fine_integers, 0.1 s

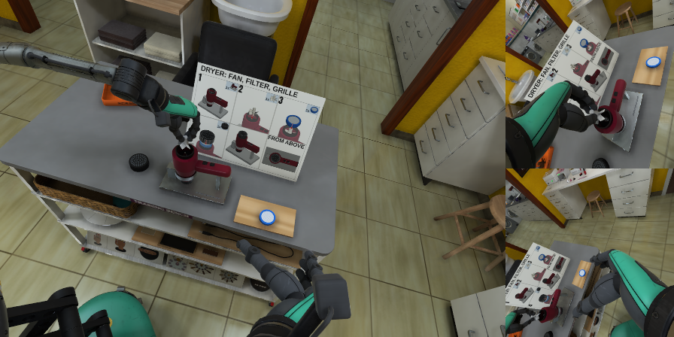R 483 -146 379, 25 83 -50, 78 -48 -39, 96, tips 15 -12 123, 21 106 124, 4 106 125, -13 107 122, -28 104 102. L 515 264 218, 0 0 -100, -100 -7 0, 4, tips 15 -37 124, 24 -56 125, 6 -57 126, -10 -43 57, -22 -41 52. Base. Camera 322 -208 760, 44 44 -79, 83 -53 16
48266,-14625,37947,-20377,-8629,-8188,9600,1495,-1203,12307,2111,10563,12424,395,10632,12533,-1254,10667,12163,-2813,10436,10223,51524,26398,21819,22931,-21456,53,433,1517,-3678,12420,2399,-5554,12501,646,-5669,12556,-1008,-4255,5740,-2167,-4113,5249,0,0,0

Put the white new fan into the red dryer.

48303,-14635,37947,-20376,-8626,-8188,9600,1492,-1200,12307,2113,10562,12425,393,10631,12533,-1256,10666,12164,-2814,10435,10224,51403,26681,20185,22897,-21424,-129,0,1512,-4350,12229,2336,-5291,12410,601,-5320,12430,-1021,-4272,5709,-2134,-4113,5250,-5,-3,4
